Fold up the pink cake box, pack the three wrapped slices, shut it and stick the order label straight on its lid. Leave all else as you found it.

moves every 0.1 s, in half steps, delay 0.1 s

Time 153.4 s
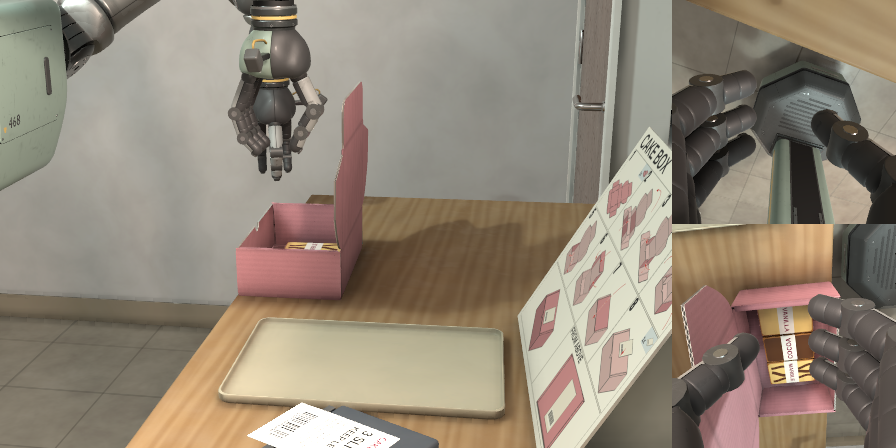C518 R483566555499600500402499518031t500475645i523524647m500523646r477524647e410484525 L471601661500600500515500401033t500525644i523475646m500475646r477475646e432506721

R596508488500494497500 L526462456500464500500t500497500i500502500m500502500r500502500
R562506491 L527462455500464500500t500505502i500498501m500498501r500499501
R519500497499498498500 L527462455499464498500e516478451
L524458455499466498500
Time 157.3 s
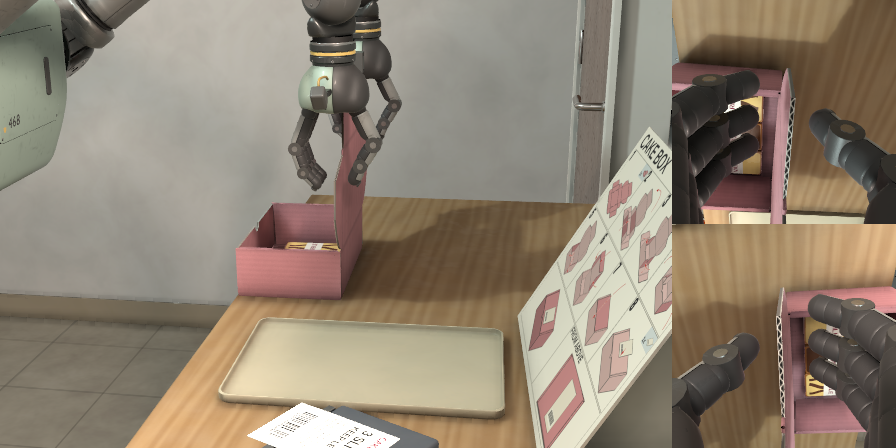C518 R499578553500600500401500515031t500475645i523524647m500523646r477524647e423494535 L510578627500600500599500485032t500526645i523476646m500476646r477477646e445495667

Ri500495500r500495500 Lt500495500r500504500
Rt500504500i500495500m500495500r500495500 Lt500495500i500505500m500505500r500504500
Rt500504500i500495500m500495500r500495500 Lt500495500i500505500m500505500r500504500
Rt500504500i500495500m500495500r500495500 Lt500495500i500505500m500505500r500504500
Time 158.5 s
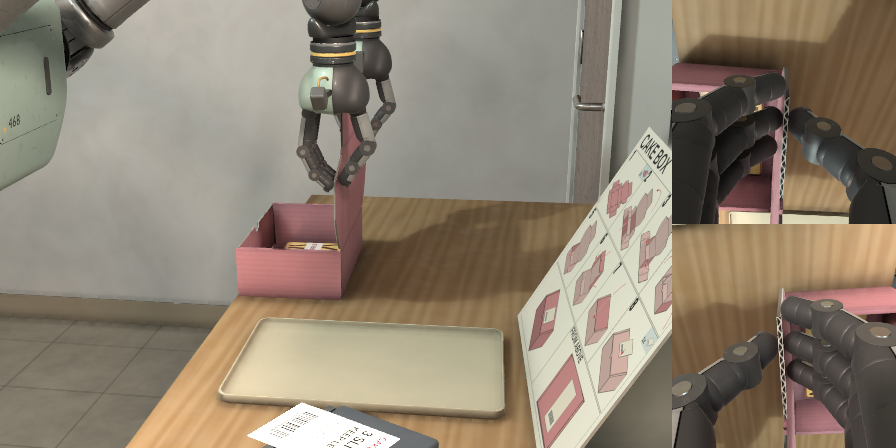C518 R499578553500600500401500515002t500488645i523507647m500507647r477507647e423494535 L510578627500600500599500485001t500510645i523493647m500492647r477490646e445495667

Rt500509496i500495497m500495497r500495497 Li500501499m500500499r500504500
Rt500518490i500490495m500491495r500490495 Lt500494498i500502499m500504499r500501499
Rt500525485i500487493m500487493r500487493 Lt500484493i500507497m500509497r500505497
Rt500523486i500488494m500488494 Lt500476487i500512495m500514495r500510495
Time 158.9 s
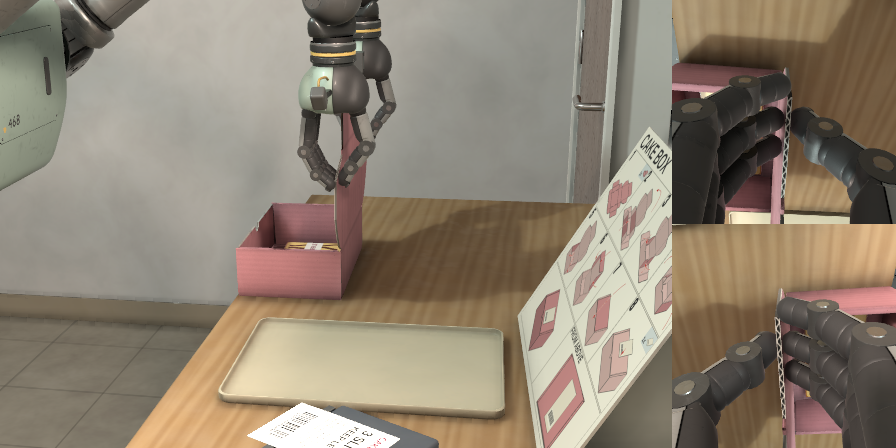C518 R499578553500600500401500515000t500489644i523505646m500505646r477505646e424494535 L510578627500600500599500485001t500512645i523495647m500493646r477493647e445495667

Rt500523487i500487494r500487494 Lt500475485i500513494m500515493r500512494
hold
Rm500488494 Lm500516492
hold
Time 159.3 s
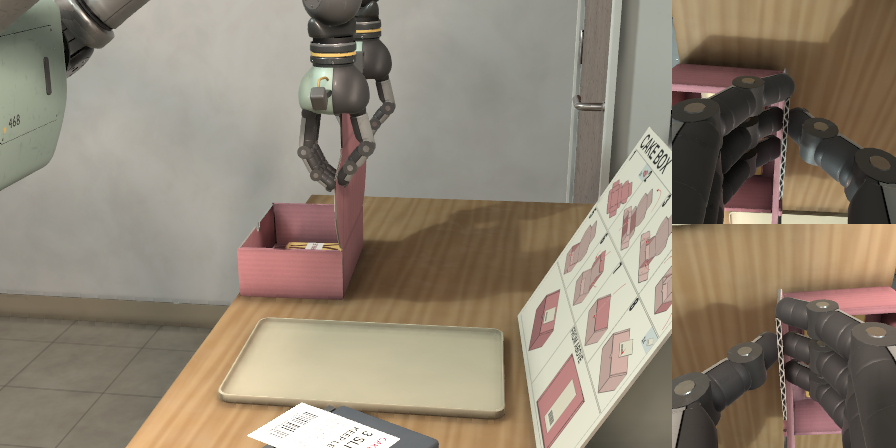C518 R499578553500600500401500515000t500490644i523505646m500505646r477505646e424494535 L510578627500600500599500485000t500509644i523497646m500494647r477494646e445495667

Lt500477486
hold
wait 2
R497496503
Lt500479489i500505498r500510496
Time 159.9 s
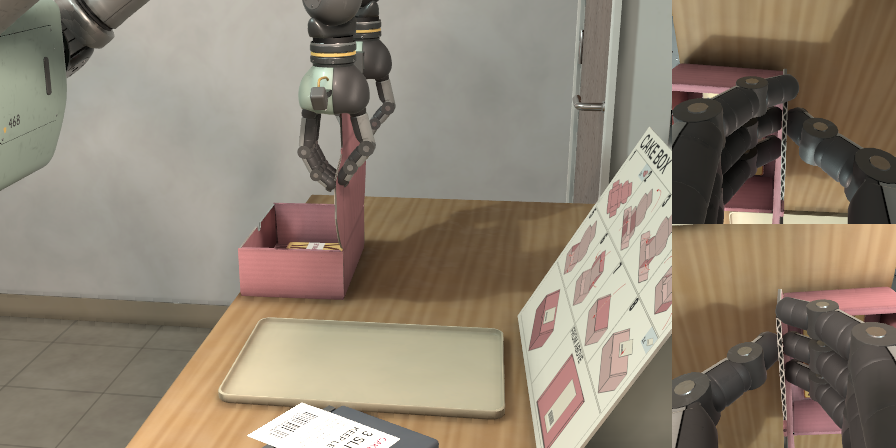C518 R499578553500600500401500515000t500490644i523505646m500505646r477505646e423494535 L510578627500600500599500485000t500508644i523500645m500494647r477494646e445495667

Lt500483491i500502499m500514493r500508497
Lt500480489i500504498m500516492r500509496
R498498501500502500500 L496498498500496500500t500477487i500506497m500518491r500511495
R497498503501516502500 L496498498500484503500
R493498504500530503500 L493498498501470504500
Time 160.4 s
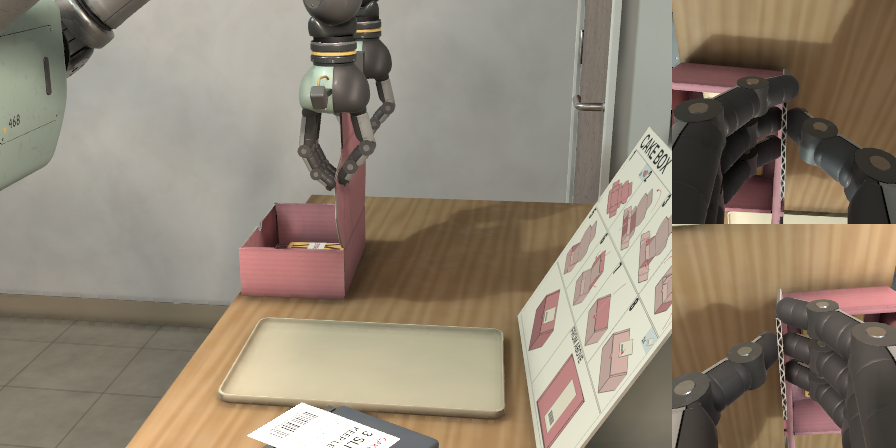C518 R499578553500600500401500517000t500490644i523505646m500505646r477505646e424494535 L510578627500600500599500488000t500508644i523499645m500493647r477494646e445496667

R493498504500538506500 L492498497501462504500
R494498505501538504500 L492498497501460504500e501504480
R494498508500538503500 L492498497501460502500e500502484
R491498508498538501500 L490496495502462499500e503506492
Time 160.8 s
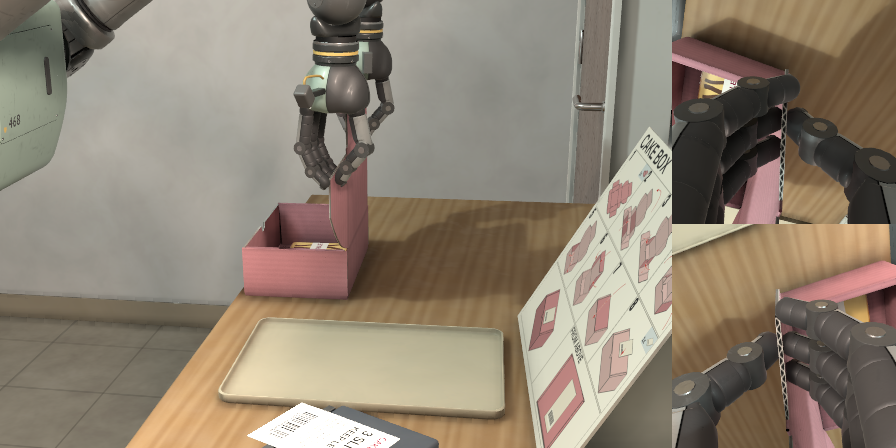C518 R498578554496600501409496542000t500490644i523504646m500505646r477505646e425496537 L509578626496600501599504514000t500508644i523500645m500494647r477494646e445497665

R489498509499540498500e501500502 L488498495500460500500e500502497
R489498509499540496500e496494495 L488498495500460497500e498498501
R489498509499540496500 L486498493500460494500e502500506
R491498511499538496500 L489498494500462494500i500505498m500519490
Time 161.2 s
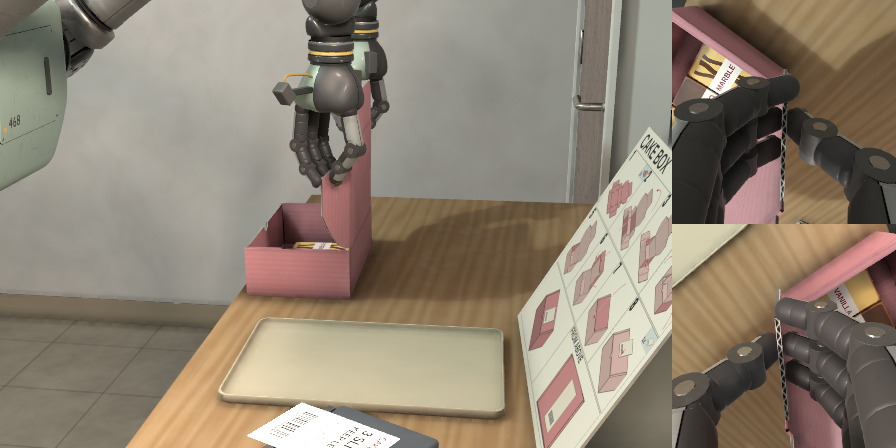C518 R497578556497600501426498567000t500490644i523504646m500505646r477505646e425495535 L507578625497600500591502542000t500508644i523500645m500494647r477494646e445496666

R492500509499538493500 L489500494499462496500
R492502509499538493500e492496488 L488502492498462494500e499498511
R491500511499538493500e493494492 L488502492498462491500e498496513
R489498512501538492500i500489495m500488495r500486493e497502487 L488500492498462491500
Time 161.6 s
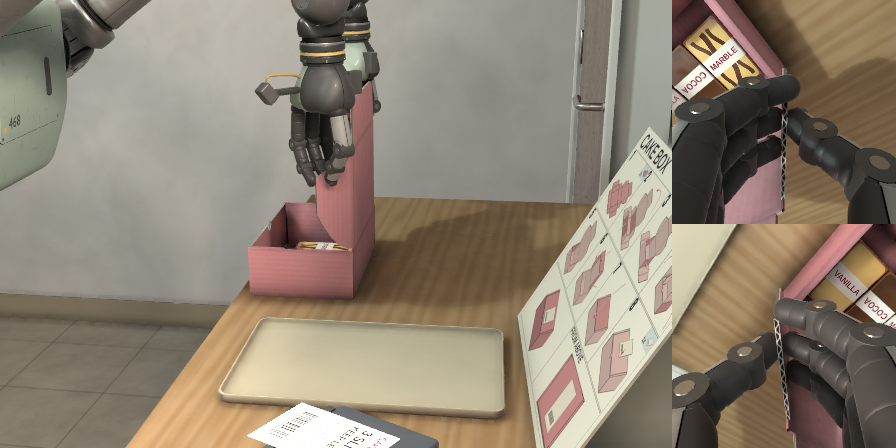C518 R496578558502600500448501585000t500490644i523504646m500505646r477506646e423495531 L505578623501600499575499566000t500508644i523500645m500494646r477494646e445495670

R492502512502538490500 L489502491496462493500
R494504511502538490500 L489504491495462491500
R494502511502538490500 L489504491494462490500
R493504514504536489500 L489504491494464490500i500503499m500520490
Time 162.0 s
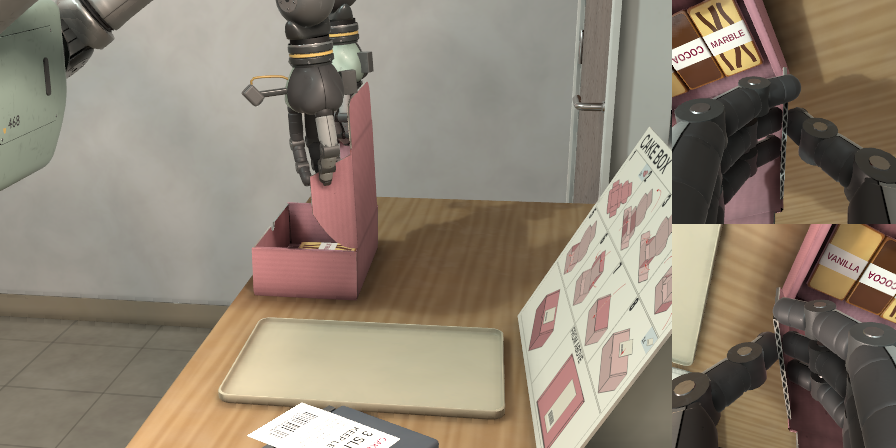C518 R494579560508600500474502596000t500490644i523503646m500505646r477506647e422496527 L503579621508600498553498585000t500508644i523500645m500494646r477494646e445496675

R493506514507536486500 L491506489491464489500
R492506512508536485500 L491508489488464489500
R492508512508534485500 L491510489488466489500
R493510514510534484500i500491496r500484492 L489510491487466488500
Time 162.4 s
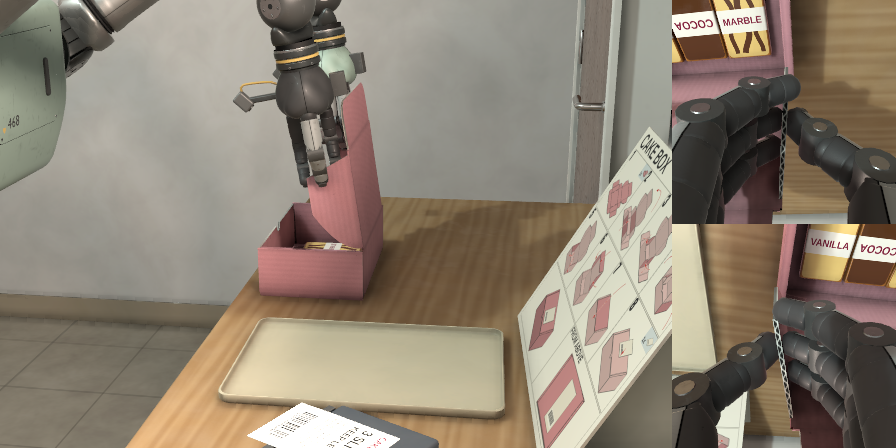C518 R493580563518598501500499600000t500490644i523503646m500505646r477507647e421498521 L502580619516598494529501596000t500508644i523500645m500494646r477494646e446498682

R495512512510534484500 L489512491485466486500e502510527
R492512512510532484500 L489512491485468486500
R491514511510528481500 L489516494486472483500
R489518509509522477500 L490520495486478481500
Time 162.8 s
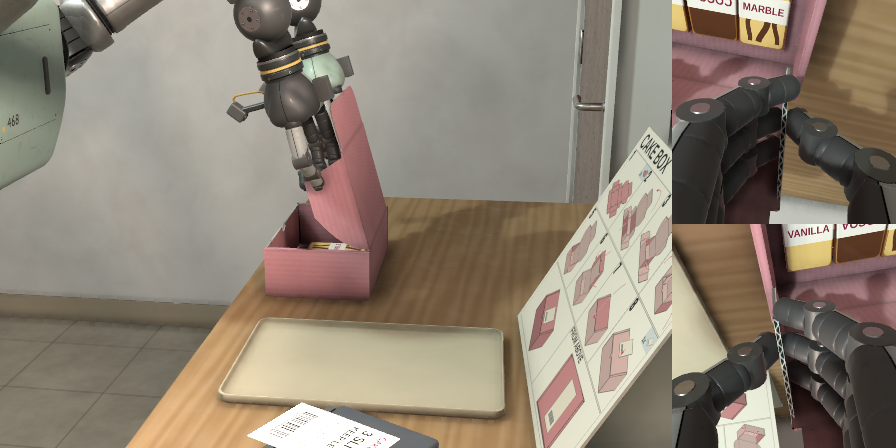C518 R492582566530595502524491597000t500490644i523503646m500505646r477507647e420501515 L500582616528595489505510599000t500508644i523500645m500494646r477494646e446500688

R487526506506514471500 L486526499486486475500
R483530502504504465500 L481532503488496468500m500521489
R480532501501498462500 L481534506488502465500e504534541
R482534500501494462500 L483536504488504462500
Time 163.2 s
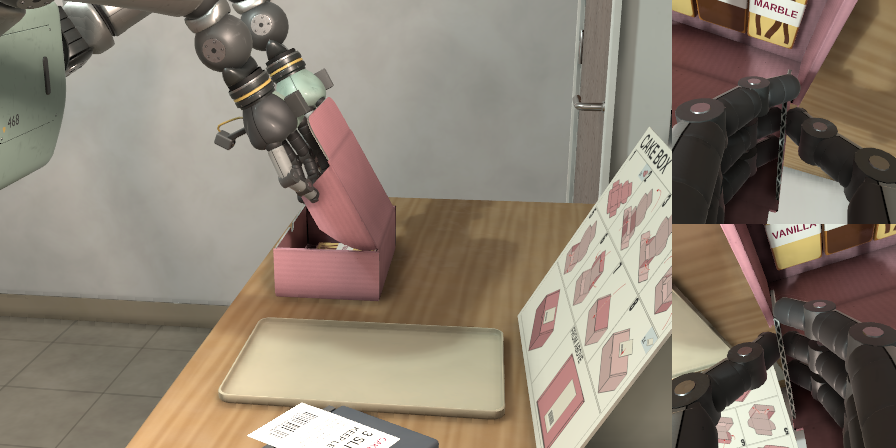C518 R490587568552586503528480594000t500490644i523503646m500505646r477507646e417504507 L497587615548586482501520598000t500508644i523500645m500494646r477494646e446504695

R484538500500492463500 L487540506490508464500
R486540499500492463500 L488542505490510464500
R487540501498492462500 L488542505491508463500
R489540502497492463500 L487542503494508463500
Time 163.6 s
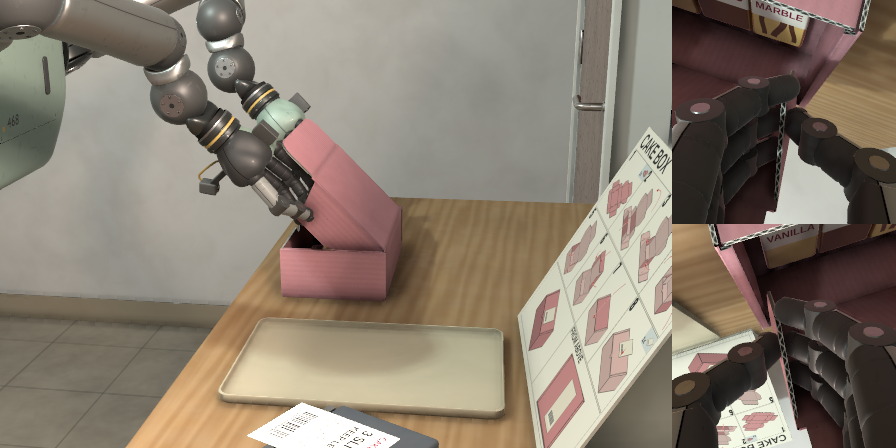C518 R487595568573568506517474595000t500491644i523504646m500505646r477506646e416512500 L495595616568568473512526596000t500508644i523500646m500494647r477494646e447512703

R490538501495492467500 L489538502495508467500e510556521
R491534502495492470500 L490536501496508471500e502558530
R493526501496494477500e485560465 L494528502497506476500m500522488r500510495e497558537
R496512498497498487500i500488494m500487494 L495514504e497538527
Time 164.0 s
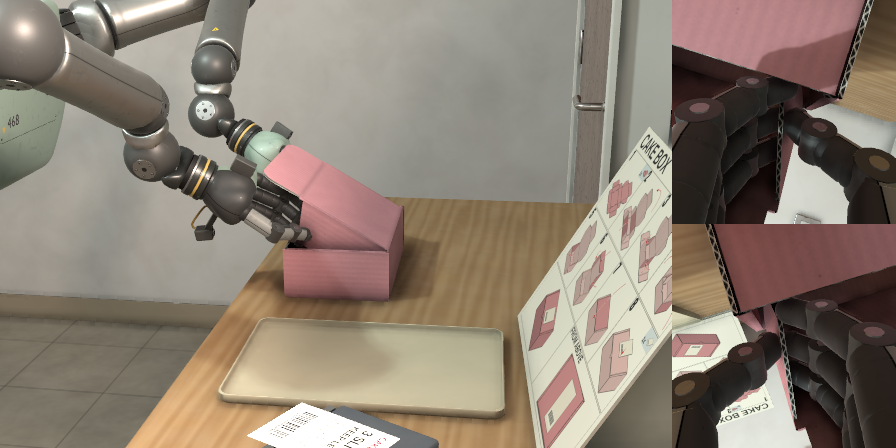C518 R486602568587549508506475597000t500491644i523505647m500505646r477505646e416524495 L493602616581549467522526594000t500508644i523499646m500493647r477495645e449524707

Le496512511
L497504500502502499500
hold
hold
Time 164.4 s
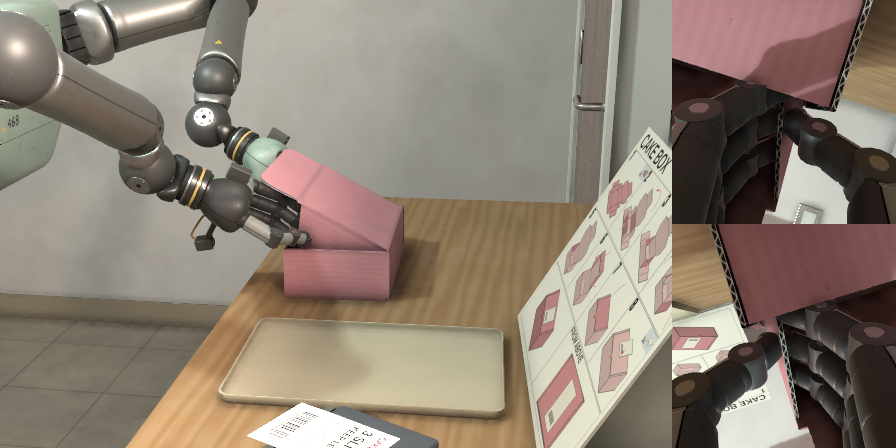C518 R485603568589546507505475597000t500491643i523504646m500505646r477506646e415529492 L493603617582546467524526594000t500507644i523498646m500493647r477495646e449528710

hold
Rt500513494i500493497m500492497r500490496 Lt500487493i500503498m500514493r500506497
Rt500502499i500499499m500499499r500498499 Lt500498499i500501500m500503499r500501500
Rt500499500i500501500m500501500r500501500 Lt500501500i500499500m500499500r500499500
hold
Rt500499500i500501500m500501500 Lt500501500i500499500r500499500
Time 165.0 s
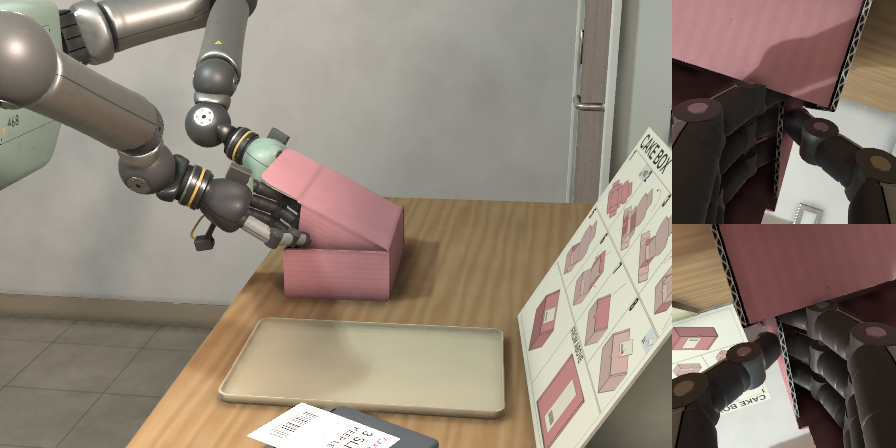C518 R485603567589546507505475597000t500489644i523505647m500507647r477508647e415529492 L493603617582546467524526594000t500509644i523498646m500492647r477493646e448529710

Ri500501500r500501500 Li500498500m500500499
Rt500497500i500505500m500504500r500504500 Lt500504499i500495500m500496499r500496499
Rt500492500i500512500m500508500r500508499 Lt500509500i500487500m500492500r500492500
Rt500491500i500513500r500507500 Lt500510500i500484500
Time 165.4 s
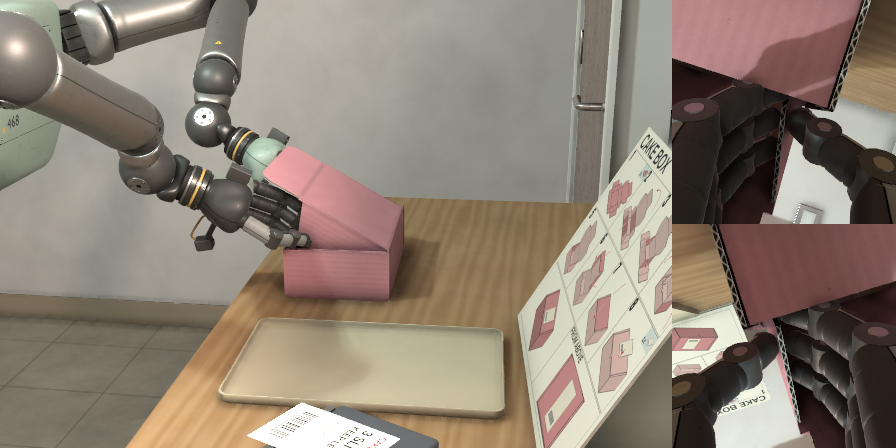C518 R485603568589546507505475597003t500487644i523506646m500508647r477509647e415529492 L493603617582546467524526594003t500511644i523496646m500491646r477492646e448529710

Rt500494501i500511500 Li500484501m500496500
Rt500499501i500503500 Lt500508502i500488501
Ri500499500 Li500496501
Rt500502500i500497500m500501500 Lt500503501
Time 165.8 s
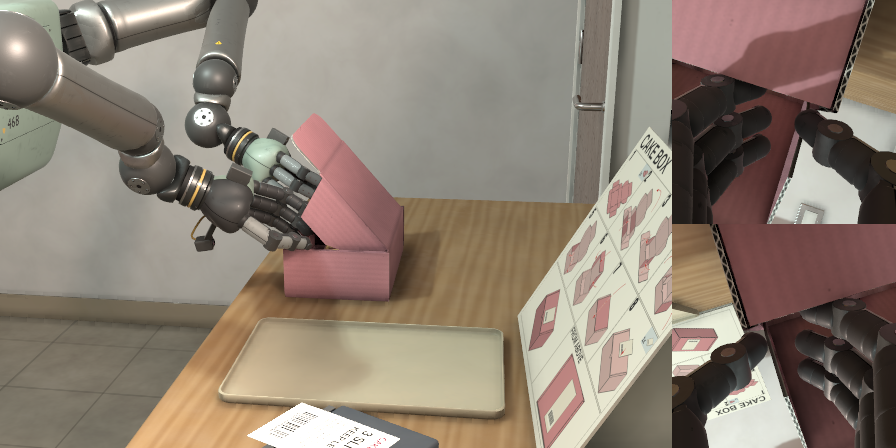C518 R486603567588546507505475597017t500480645i523519646m500515647r477516647e415529492 L493603616582545466524526594014t500516643i523479646m500484646r477485646e449529710

Rt500502500 Lt500496499i500505499m500504499r500503499
Lt500489496i500509498m500507498r500507498
Lt500485494i500510497m500509497r500509497
R490494501 L490496504t500489496m500506498r500506498
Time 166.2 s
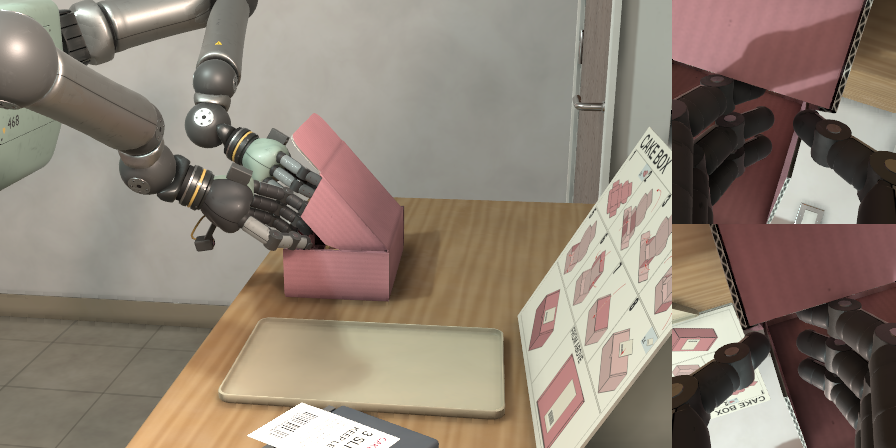C518 R486603568588546507505475597016t500482645i523516646m500516647r477516647e415529492 L493603617582546467524526594009t500513643i523482646m500487646r477487645e449529710

R467484499503496500500 L471486509500504500500t500509504i500500501m500494502r500494502
R454480495506492500500 L459480517498508501500i500498503
R458482489506488500500e428520438 L463482524494512502500i500496503e452514579
R470486481507484499500e407542427 L474488528491516502500e432540602
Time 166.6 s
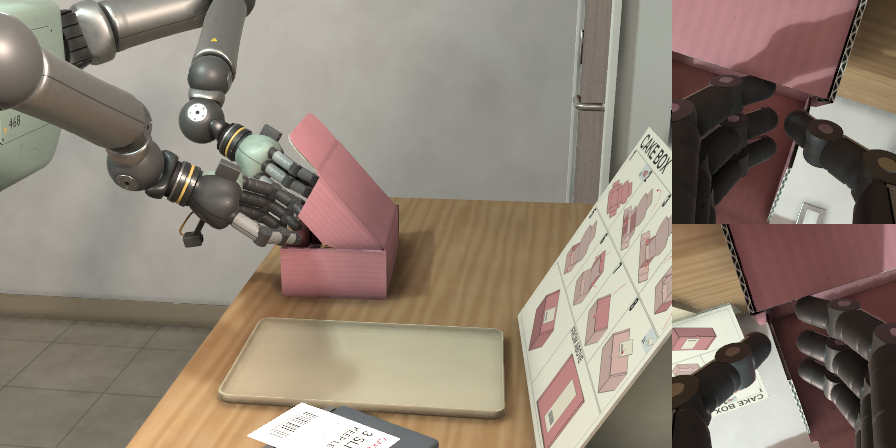C518 R480601567588546511502474596016t500482645i523516646m500516647r477516647e410528487 L488601619581546464526526593008t500512643i523485646m500487646r477487646e446528715

R479488470511480498500e383560424 L491490535489522502500e410560616
R484490461516474497500e365566430 L498490544486528502500i500501499e390564614
R486484451517470496500e356558445 L502484551483530499500i500501499e380558602
R485480444514468495500e364540462 L502478557483530499500e383544578
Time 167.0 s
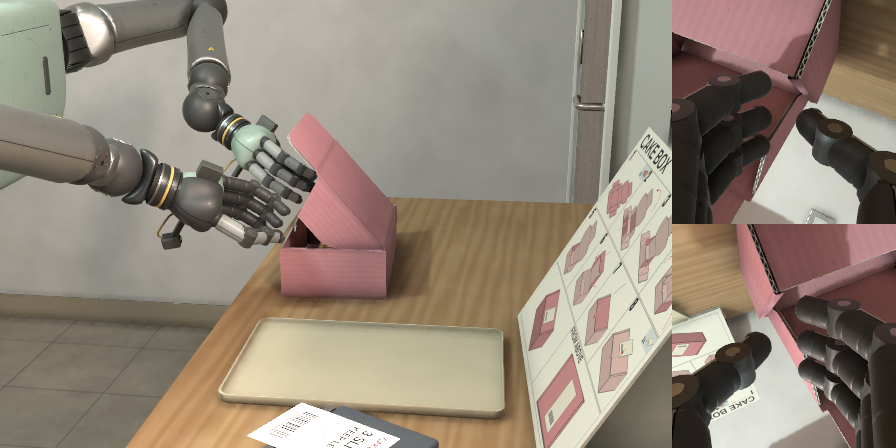C518 R475598561586544527488466593016t500483645i523516646m500516647r477516647e386539472 L485599626574545449539534586015t500517645i523483647m500485647r477484646e427538738

R487468437516468497500 L507468563483530502500
R490460434517470498500 L510460566484530503500
R493470453510480499500 L507468547490520504500
L503486519496508501500
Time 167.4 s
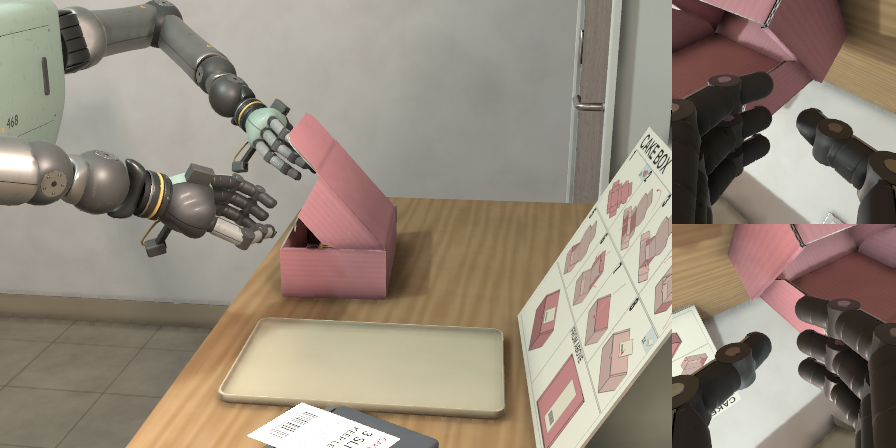C518 R473592549578537550467456584016t500483645i523516646m500516647r477516647e359545466 L486592639560537429556544571015t500517645i523484647m500484647r477484646e403545752

hold
hold
hold
B506500500
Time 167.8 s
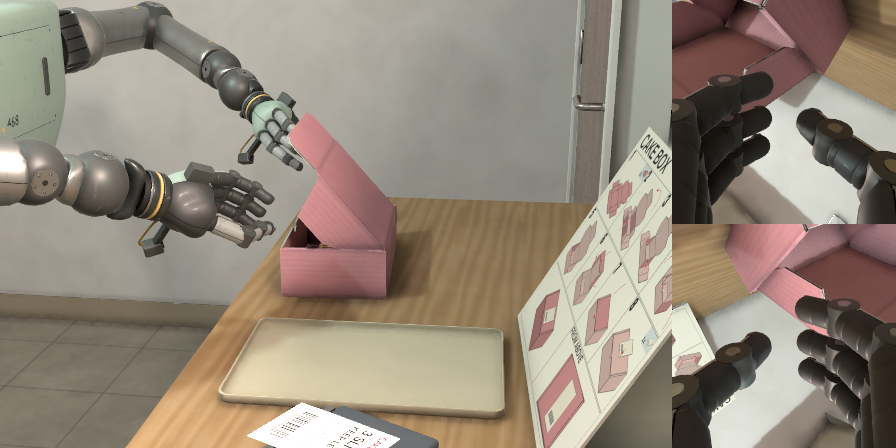C518 R473590546576536553464455582016t500483645i523516646m500516647r477516647e357546466 L487591641558536427558545568015t500517645i523484647m500484647r477484646e400546753

B518500500
B529500500
R510504499501500502500 B531500500
B522500500
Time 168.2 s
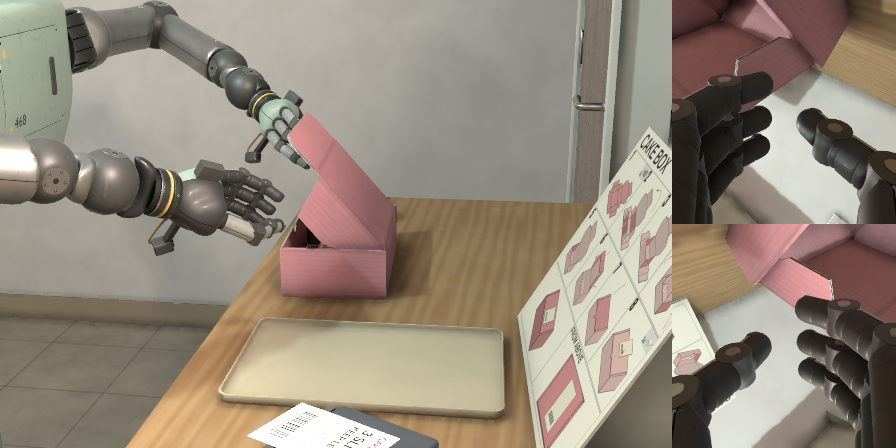C518 R478590546577536553464456582016t500483645i523516646m500516647r477516647e364546465 L492590640558536427558545568015t500517645i523484647m500484647r477484646e407546752

R493496501 L493496501
hold
hold
hold
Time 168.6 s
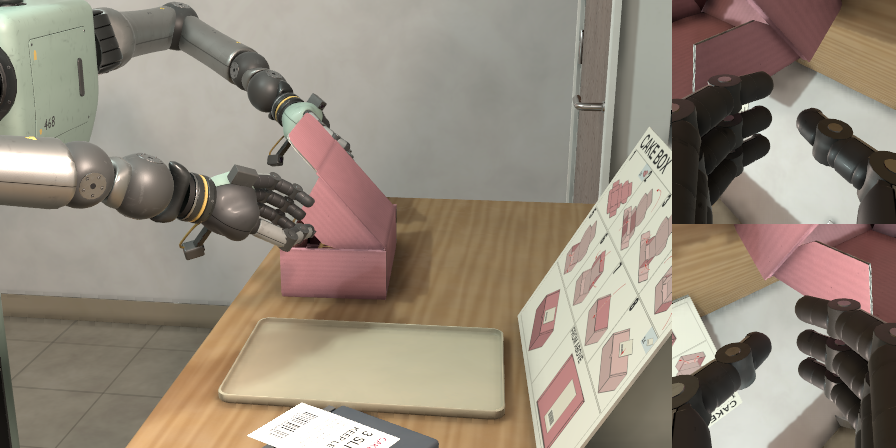C518 R485590545576536553464455582016t500483645i523516646m500516647r477516647e368546464 L499591639558536427558545568015t500517645i523484647m500484647r477484646e412546751

hold
hold
hold
hold
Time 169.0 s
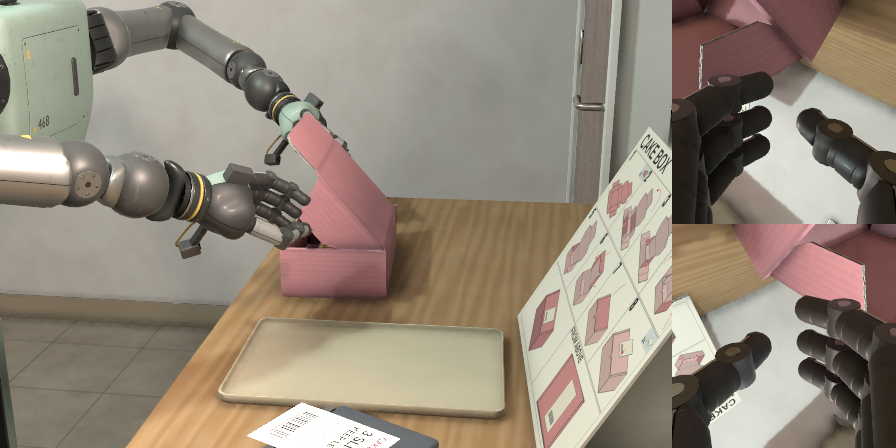C518 R485591545576536553464455582016t500483645i523516646m500516647r477516647e369546464 L499591639558536427558545568015t500517645i523484647m500484647r477484646e413546751

hold
hold
R520502496493488498500t500497500i500503500m500503500r500503500 L492486499506508489500t500501500i500499500m500499500r500499500
R539504490486476496500t500498500i500502500m500502500r500502500 L482472497514518477500t500502500i500498500m500498500r500498500
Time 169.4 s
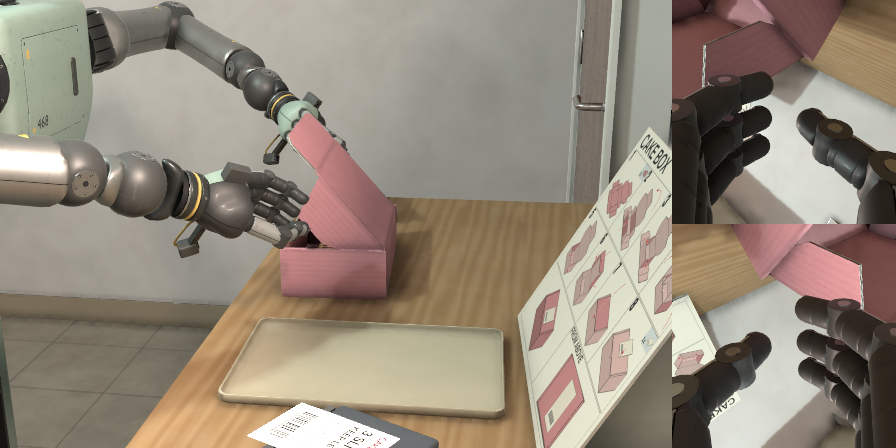C518 R484590545577536553464455582016t500483645i523516646m500516647r477516647e369546464 L499590639558536427558545568015t500517645i523484647m500484647r477484646e412546751

R545502488486472496500t500495500i500505500m500505500r500505500 L477464498516522473500
R542502487486474496500t500499500i500501500m500501500r500501500 L477464498516520473500t500502500m500498500r500498500
R543502489483474496500t500496500i500504500m500504500r500504500 L477464498516520473500i500499500
R543502489483472496500t500498500i500501500m500501500r500501500 L476464497516522473500t500502500i500498500m500498500r500498500
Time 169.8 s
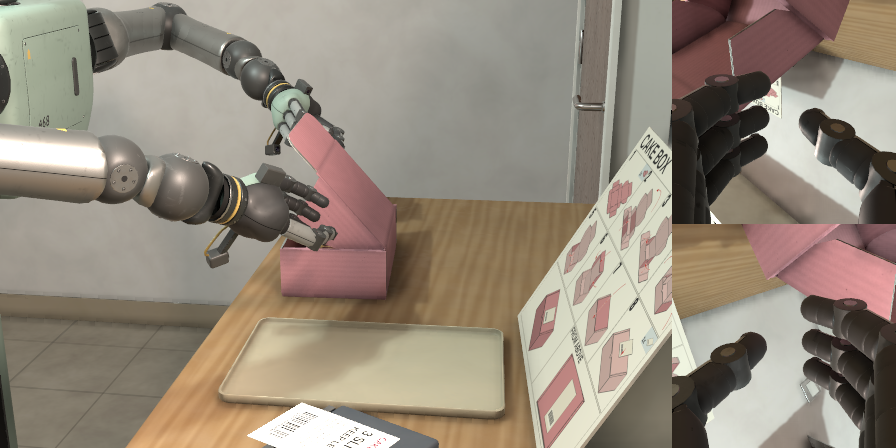C518 R493591543566540563448464577023t500479645i523520646m500520647r477520647e379543465 L495584639554534423574525563019t500519645i523483647m500483647r477482646e408546752

R543502489486472496500t500495500i500504500m500504500r500504500 L479466497516522473500
R543502489486472496500t500499500i500501500m500501500r500501500 L479466497516522473500t500502500i500498500m500498500
R545502490483474496500t500496500i500504500m500504500r500504500e568470523 L477464498515520471500r500499500
R545502490483474496500t500499500i500501500m500501500r500501500 L477464498515520471500t500502500i500498500m500498500r500498500
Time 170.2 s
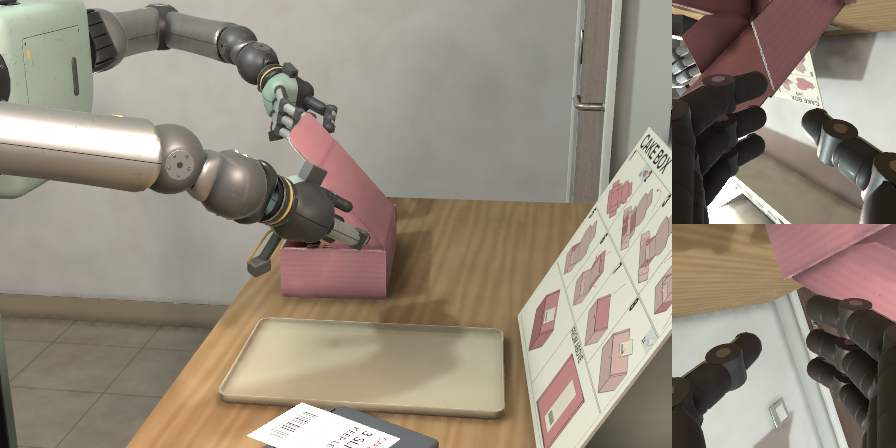C518 R503593540553546571431475568029t500476645i523522646m500522647r477522647e392539468 L490577638548534419586501551023t500521645i523481647m500481647r477481647e405546753

R543500489485472495500t500496500i500504500m500504500r500504500 L477464498516522473500
R543502489485472495500t500499500i500501500m500501500r500501500 L478464496516522473500t500502500r500498500
R543504489485474498500t500496500i500504500m500504500r500504500 L478466496515520474500i500499500m500499500
R543502492485474498500t500499500i500501500m500501500r500501500 L479466497515520474500t500502500i500498500m500498500r500498500
